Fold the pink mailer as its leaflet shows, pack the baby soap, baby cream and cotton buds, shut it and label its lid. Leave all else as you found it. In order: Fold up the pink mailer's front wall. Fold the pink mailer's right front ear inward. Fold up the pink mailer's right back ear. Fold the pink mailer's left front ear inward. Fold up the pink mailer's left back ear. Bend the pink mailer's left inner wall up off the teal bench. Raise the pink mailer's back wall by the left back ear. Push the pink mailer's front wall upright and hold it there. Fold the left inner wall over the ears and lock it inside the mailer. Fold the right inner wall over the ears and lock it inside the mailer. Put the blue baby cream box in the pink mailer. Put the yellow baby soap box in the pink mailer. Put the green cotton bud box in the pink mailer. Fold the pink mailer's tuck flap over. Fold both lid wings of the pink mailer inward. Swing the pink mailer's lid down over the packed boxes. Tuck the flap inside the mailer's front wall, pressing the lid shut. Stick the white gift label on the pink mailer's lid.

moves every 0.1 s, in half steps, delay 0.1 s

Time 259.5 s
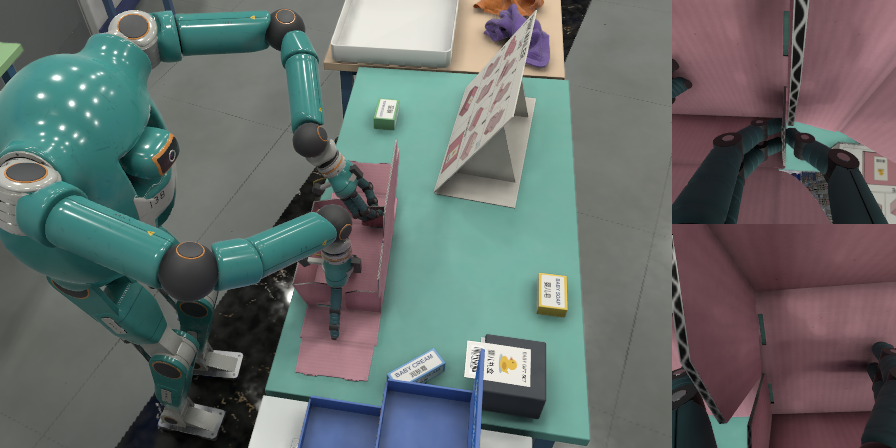C548 R486785453505600497516503599126t500409636i512591636m488591636e430702409 L504773504554583489519500598000t500508645i512493646m488494645e458703580

R486426485492500453500t500514508i500490506m500489507
R483434487492500446500t500513505i500486507m500486507
R485452488491500444500t500510502i500486506m500486505
R492468491490500443500i500488503m500487502
R497488495492500441500t500501500i500489501m500488501
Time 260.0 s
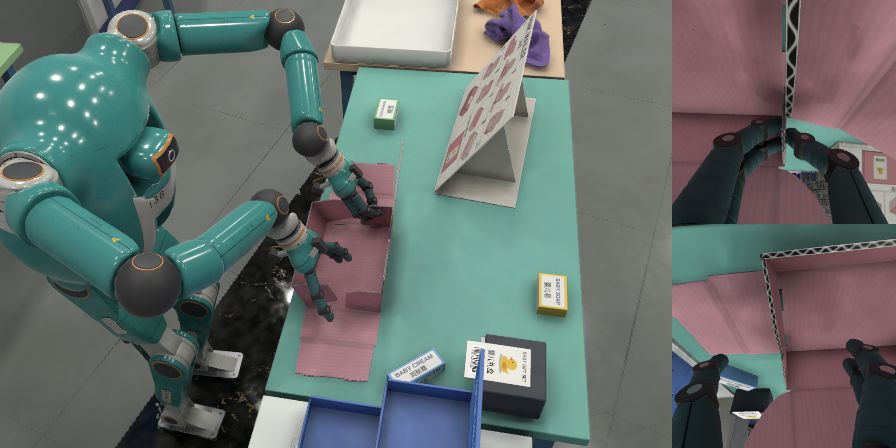C548 R483767448551586489517502598125t500430646i512573646m488572646e420689394 L504772504554583489519500598000t500508645i512493646m488494646e458702580

R502500496492500441500i500488500m500488500e493544493
R505506497490500443500t500502500i500488500m500488500
R506508501490500447500t500510500i500488500m500488500
R507514500494500457500t500511500i500488500m500488500
R511520498494500468500t500510499i500488500m500488500
